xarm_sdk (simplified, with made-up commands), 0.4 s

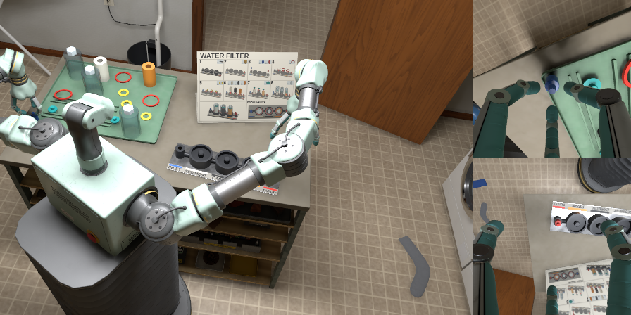R 599 -283 320, 0 0 -100, 0 100 0, 142, tips 0 -82 147, 71 41 147, -71 41 147. L 203 655 76, 0 0 -100, 79 62 0, 40, tips 0 28 146, 24 -14 146, -24 -14 147. Base. Camera -329 -617 1321, 55 32 -78, 60 -80 9
right.set_servo_cartesian([599.1, -282.8, 320.2, -180.0, 0.1, 179.9])
right.set_gripper_position(850)
right.move_thumb(0.0, -81.8, 146.7)
right.move_index(70.7, 40.8, 146.7)
right.move_middle(-70.7, 40.8, 146.7)
left.set_servo_cartesian([203.3, 654.6, 76.0, -179.9, 0.3, 128.1])
left.set_gripper_position(237)
left.move_thumb(0.0, 27.7, 146.4)
left.move_index(24.4, -14.1, 146.4)
left.move_middle(-24.0, -13.7, 146.6)
base.move(0.0, 0.0, 0.0)

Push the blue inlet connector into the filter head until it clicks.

right.set_servo_cartesian([599.0, -282.7, 320.3, -180.0, 0.1, 179.9])
left.set_servo_cartesian([203.8, 654.6, 39.6, -179.9, 0.3, 128.1])
left.set_gripper_position(240)
left.move_thumb(0.0, 28.4, 146.8)
left.move_index(24.9, -14.3, 146.6)
left.move_middle(-24.4, -13.8, 146.4)
base.move(0.0, 0.1, 0.0)
